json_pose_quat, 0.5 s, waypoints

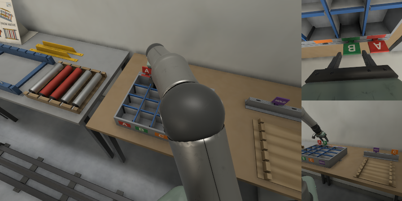R 333 669 123, 44 36 -82, -63 78 0, 65. Base. Camera -28 213 635, 32 50 -80, 84 -54 0
{"arm": {"position": [0.333, 0.669, 0.123], "rotation": [0.282, -0.318, 0.900, 0.102], "gripper": 0.065}, "base": [0.000, 0.000, 0.000]}

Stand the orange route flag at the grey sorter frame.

{"arm": {"position": [0.374, 0.616, 0.157]}}
